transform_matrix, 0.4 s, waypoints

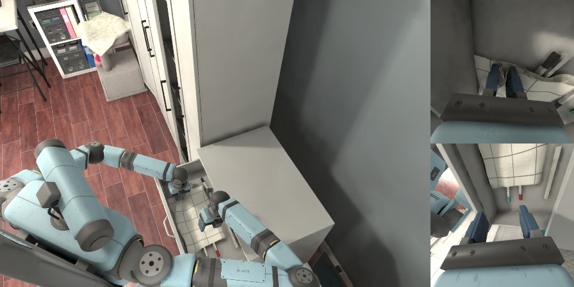R 337 -322 940, -20 19 -96, 69 -67 -28, 60. L 481 -88 763, -10 9 -99, 71 -69 -14, 18. Camera -128 -565 2162, 55 25 -79, 40 -92 -1
right matrix: 0.697 0.688 -0.202 0.337 0.717 -0.669 0.194 -0.322 -0.002 -0.280 -0.960 0.940; gripper: 0.060
left matrix: 0.697 0.709 -0.105 0.481 0.717 -0.690 0.095 -0.088 -0.005 -0.141 -0.990 0.763; gripper: 0.018

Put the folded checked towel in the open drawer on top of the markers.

right matrix: 0.697 0.688 -0.202 0.337 0.717 -0.669 0.193 -0.322 -0.002 -0.280 -0.960 0.939
left matrix: 0.697 0.711 -0.093 0.480 0.717 -0.690 0.099 -0.090 0.006 -0.136 -0.991 0.771; gripper: 0.012
